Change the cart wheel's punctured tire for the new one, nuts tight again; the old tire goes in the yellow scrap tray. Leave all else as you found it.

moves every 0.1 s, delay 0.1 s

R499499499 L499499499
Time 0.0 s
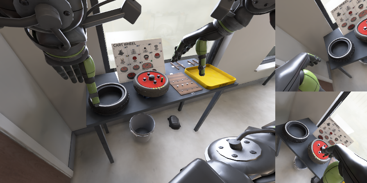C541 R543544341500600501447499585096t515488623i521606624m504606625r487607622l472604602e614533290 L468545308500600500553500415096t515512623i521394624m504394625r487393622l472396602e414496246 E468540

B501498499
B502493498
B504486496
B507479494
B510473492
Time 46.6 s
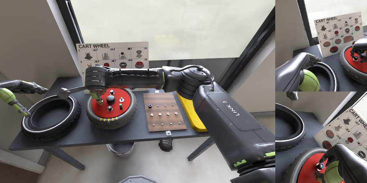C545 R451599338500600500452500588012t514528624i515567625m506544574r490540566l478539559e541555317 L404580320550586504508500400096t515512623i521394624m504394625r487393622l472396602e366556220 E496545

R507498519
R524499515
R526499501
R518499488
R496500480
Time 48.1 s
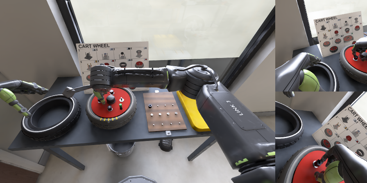C545 R456599339500600501452499588014t515528624i514570626m506544574r490540566l478539559e546555318 L404580320550587504508500400096t515512623i521394624m504394625r487393622l472396602e365556220 E496545

R485499511
R507498519
R524498515
R527499501t498500500
R517499488t495504499
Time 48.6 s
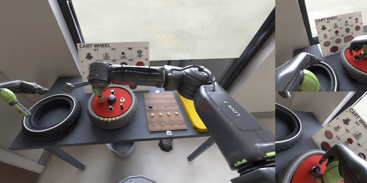C545 R456599344500600500452500588014t517525625i515566625m506544574r490540566l478539559e544556318 L404580320550586504508500400096t515512623i521394624m504394625r487393622l472396602e366556221 E496545

R495499480t499502499
R478499483t500501500
R476499496
R487499511
R507498519i500499500
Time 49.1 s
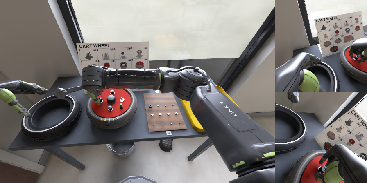C545 R451599339500600500452500588012t515528624i515566625m506544574r490540566l478539559e541556317 L404580320550586504508500400096t515512623i521394624m504394625r487393622l472396602e366556220 E496545

R522499516e518498503
R516499502
R502499489
R495499488
hold
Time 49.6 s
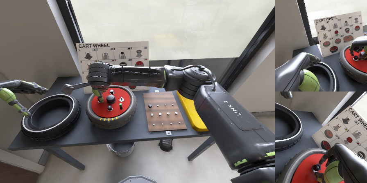C545 R454599341500600500452500588012t515528625i515566625m506544574r490540566l478539559e544556317 L404580320550586504508500400096t515512623i521394624m504394625r487393622l472396602e366556220 E496545

hold
hold
hold
hold
R501498499500506500500
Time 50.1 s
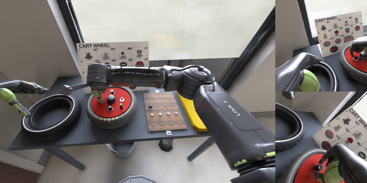C545 R454599341500600500452500588012t515528625i515566625m506544574r490540566l478539559e544555318 L404580320550586504508500400096t515512623i521394624m504394625r487393622l472396602e366556220 E496545

R500498499500512500500
R500498499500514500500
R501499499500514500500
R501499499500509500500
hold
